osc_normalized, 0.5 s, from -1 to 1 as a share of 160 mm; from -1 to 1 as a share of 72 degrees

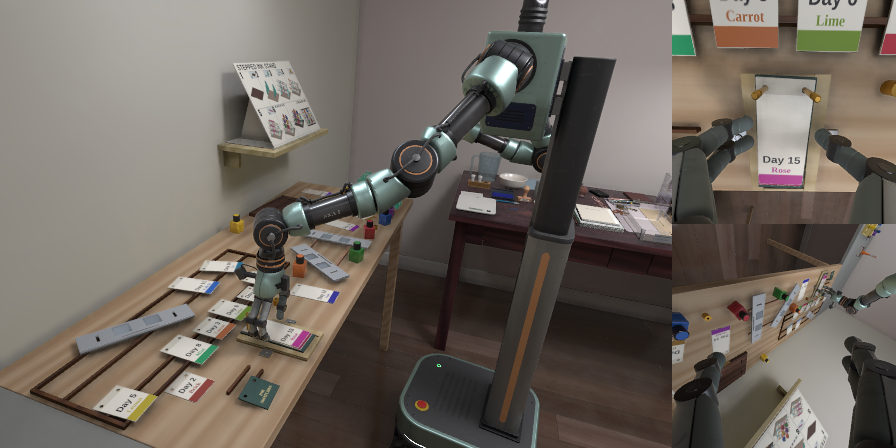R 331 -74 251, 36 79 -50, -34 61 72, 126, tips 0 -75 146, 12 74 147, -12 74 147. L 409 656 30, 0 0 -100, 9 -100 0, 65, tips 0 42 141, 12 -40 142, -12 -40 142. Base. Camera -56 1317 615, 40 -83 -39, -89 -45 5

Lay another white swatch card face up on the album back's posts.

[-0.003, 0.000, 0.001, 0.000, 0.000, 0.000, -1.00, 0.000, 0.000, 0.000, 0.000, 0.000, 0.000, 0.000, 0.000, 0.000, 0.000, -0.004, 0.310, 0.000, 0.000, 0.000, 0.28, 0.000, -0.072, -0.004, 0.000, 0.051, 0.006, 0.000, 0.049, 0.006, 0.000, 0.000, 0.000]
